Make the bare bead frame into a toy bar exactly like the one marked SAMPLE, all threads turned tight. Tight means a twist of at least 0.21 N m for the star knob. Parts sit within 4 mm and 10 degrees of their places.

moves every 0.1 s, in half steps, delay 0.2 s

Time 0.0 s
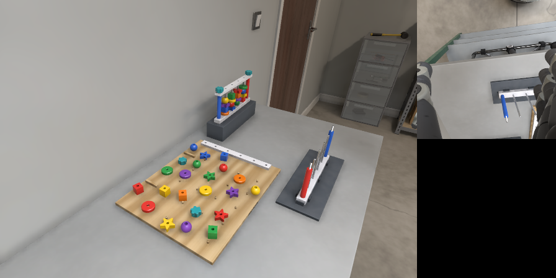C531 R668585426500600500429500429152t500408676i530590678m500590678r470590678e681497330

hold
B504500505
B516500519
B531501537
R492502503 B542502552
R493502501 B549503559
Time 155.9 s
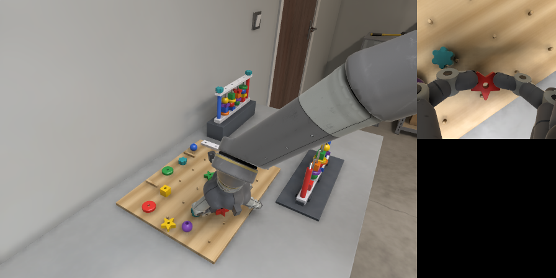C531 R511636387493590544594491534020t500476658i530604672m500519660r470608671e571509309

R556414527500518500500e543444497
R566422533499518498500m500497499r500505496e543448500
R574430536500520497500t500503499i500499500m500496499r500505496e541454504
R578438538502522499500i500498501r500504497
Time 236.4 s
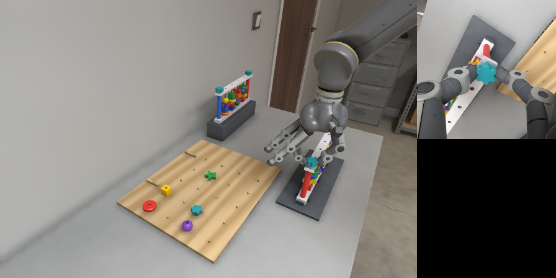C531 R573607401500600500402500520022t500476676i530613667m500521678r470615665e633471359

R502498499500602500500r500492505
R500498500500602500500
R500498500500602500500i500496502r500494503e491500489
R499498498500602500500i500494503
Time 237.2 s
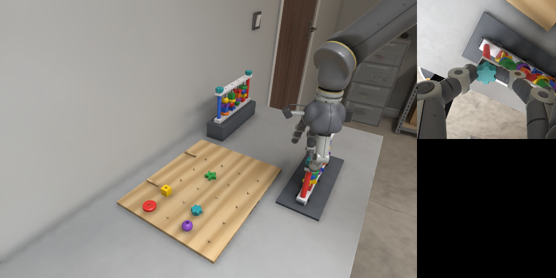C531 R574607401500600500522500598021t500476676i530603673m500521678r470600674e627470353

R502498499500602500500i500497501r500497501
R500498500500602500500
R500498500502602499500i500496501
R500498500502602499500e489500489
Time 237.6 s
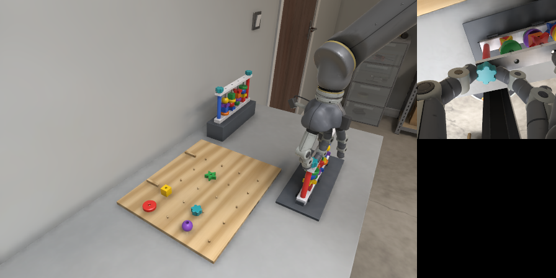C531 R574607401500600499585500553021t500476676i530597675m500521678r470595676e624470349

R499498498500604500500
R500498500500604500500
R499498498500602500500
R499498498500598500500
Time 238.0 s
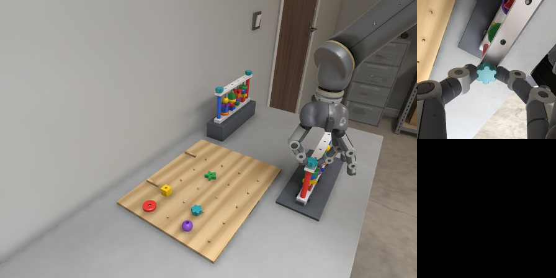C531 R574607401500600500597500476021t500476676i530594676m500521678r470594676e621470347

R500498500500574500500
R500498500500548500500
R500498500500534500500
R502498499500532500500
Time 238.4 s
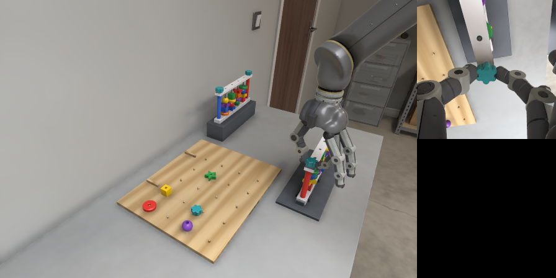C531 R573607401500600500563500422021t500476676i530594676m500521678r470594676e618470344

R502500499502530499500t500510497m500485494e471506472
R502500499502530499500t500506498m500490497e453512456
R499498498500528500500t500504499m500493498e454514457
R500498500500516500500t500501500m500498500
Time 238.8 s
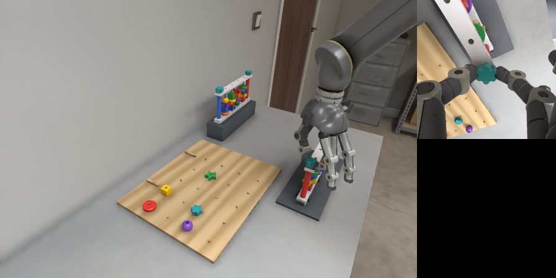C531 R574607401500600500542500409021t500476676i530594676m500521678r470594676e614471340

Rt500499500m500501500e487506487
R500498500500500500500t500498500m500502500
Rt500497499m500503499
Rt500495499i500504498m500506499r500504498
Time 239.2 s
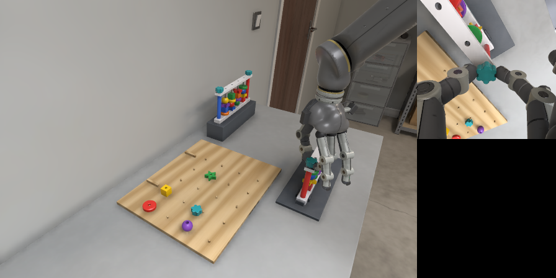C531 R574607401500600500532500405025t500474676i530594676m500523679r470594676e608473334

R500500500t500496500i500515493r500515492
Ri500522488m500504500r500517491
Ri500519488r500520488
Rt500499500i500515489r500516489
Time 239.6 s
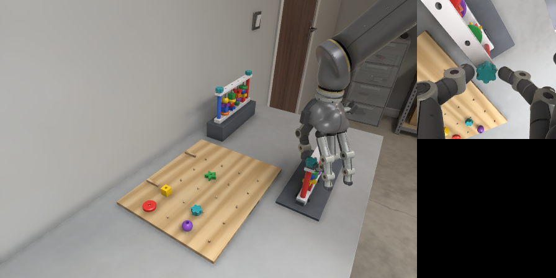C531 R574607401500600500532500405034t500470676i530604672m500528678r470603672e608473334

R500500500500488500500i500509492r500511491e491504492
R500500500500456500500i500506495r500506495
R500500500500428500500
R501500502500412500500r500502498
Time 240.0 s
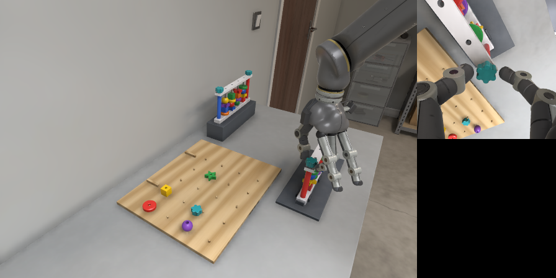C531 R573607401500600500540500409036t500469676i530622659m500529678r470622659e607474333

R501500502500402500500
R500500500500398500500
R500498500500396500500r500504497
R500498500500396500500
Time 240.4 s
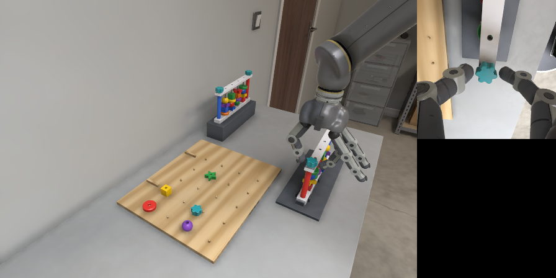C531 R574607401500600500590500456036t500469676i530624657m500529678r470622660e611472337

R500500500500398500500r500502498
R500500500500396500500
R500500500498396501500
R502500499498396501500
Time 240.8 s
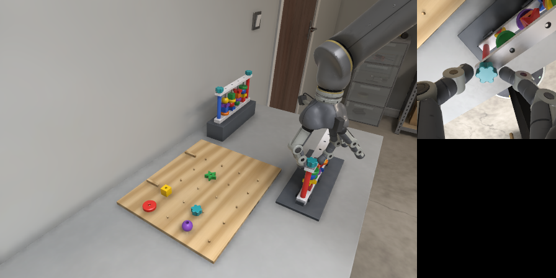C531 R573607401500600500594499535036t500469676i530624657m500529678r470625657e615471341

R500500500500398500500
R500500500500398500500
R500500500500396500500
R500500500500396500500
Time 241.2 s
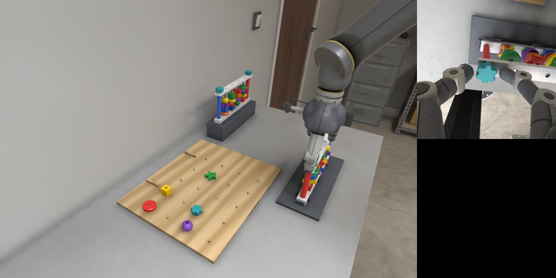C531 R574607401500600500549500587036t500469676i530624657m500529678r470624657e619470345

R500498500500396500500
R500498500500396500500
R500500500500396500500
R500500500500396500500
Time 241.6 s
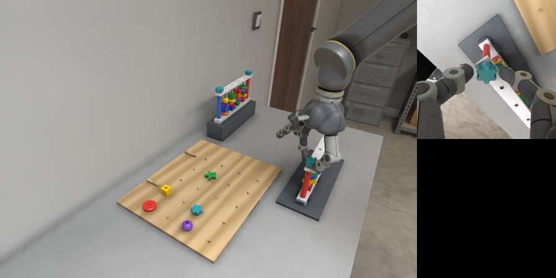C531 R573607401500600500461500592036t500469676i530624657m500529678r470624657e622470348

R500500500500398500500
R500500500499398498500
R501500502499396498500
R500500500500396500500
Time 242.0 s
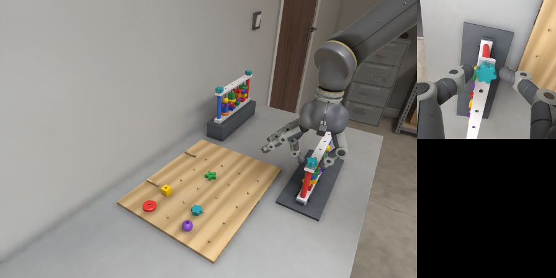C531 R573607401500600500406500535036t500469676i530624657m500529678r470624657e625470351

R502500499500396500500
R502500499500398500500
R500500500500398500500t500502500m500499500
R500500500500428500500t500505500m500496500
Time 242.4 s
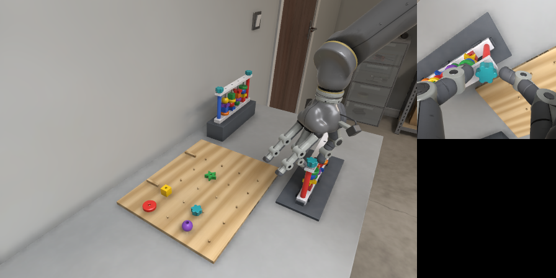C531 R574607401500600500410500457036t500469676i530624657m500529678r470624657e628470354

R500500500500472500500
Rt500505500m500496500
R498500501500504500500t500505500m500496500
R501500502500534500500t500501500m500496500
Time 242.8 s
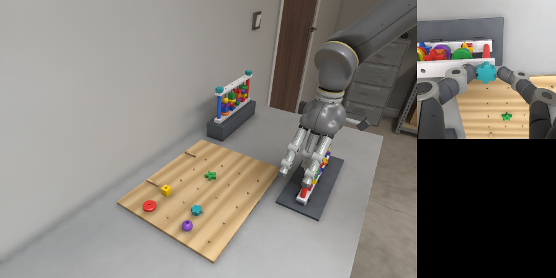C531 R574607400500600500436500423029t500473676i530624657m500525678r470624657e630470356

R500500500500576500500t500499500m500496500
R499500498500598500500t500503499m500496499
R500500500500602500500t500508498i500495504m500491497r500495505
R501500502500602500500t500513496i500493506m500485494r500493506
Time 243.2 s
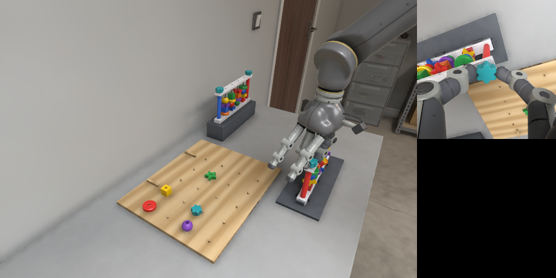C531 R573607401500600500412500453025t500474676i530624657m500523678r470624657e629470355

R500500500500602500500i500492506m500484494r500493506
R500500500500602500500t500512496i500492506m500483494r500492506
R500498500500602500500i500492506r500492506
R500498500500602500500i500492505r500492506
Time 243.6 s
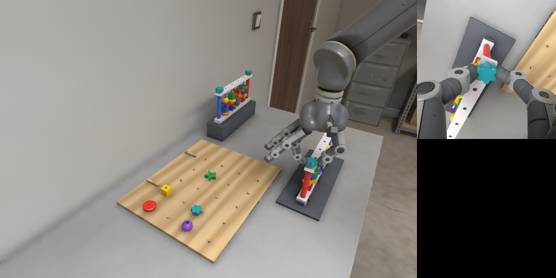C531 R574607401500600500405500530022t500476676i530617663m500522677r470618663e626470352

R500498500500602500500i500492505r500492505
R502498499500602500500i500492505r500493504
R502500499500604500500i500492505
R500500500500604500500i500492505r500494503
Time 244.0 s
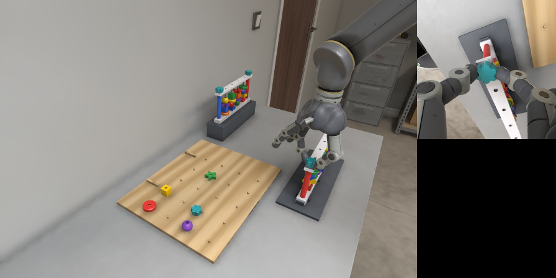C531 R573607401500600500455501589021t500477676i530607670m500522677r470607670e623470349

R500498500500602500500i500493503r500494503
R500498500502602499500i500496502r500494503
R500498500502604499500i500497501r500495502e489500489
R500500500500606500500
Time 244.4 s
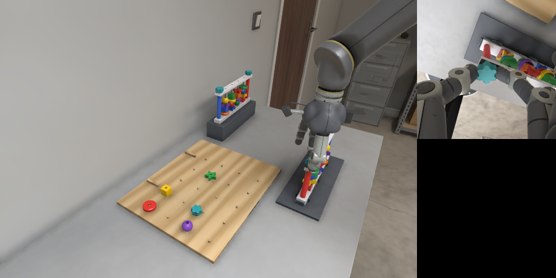C531 R574607401500600500532500595021t500477676i530597675m500522677r470600674e620470345

R500500500500608500500i500498501r500497501
R500498500500608500500
R500498500500608500500
R502498499500608500500
